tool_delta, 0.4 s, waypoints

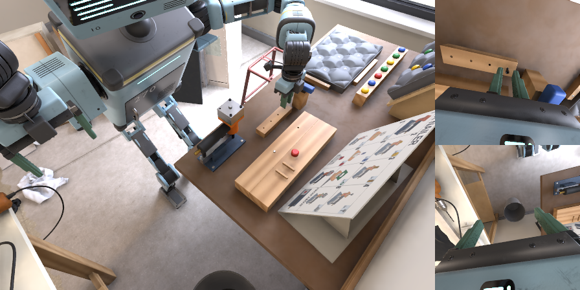R -343 405 289, 0 100 0, 70 0 72, 110. L 195 709 678, -1 100 0, 70 1 72, 21. Base. Camera 768, -7 82 57, 100 8 0

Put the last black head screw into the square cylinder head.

L500500509500500501500 B500500500
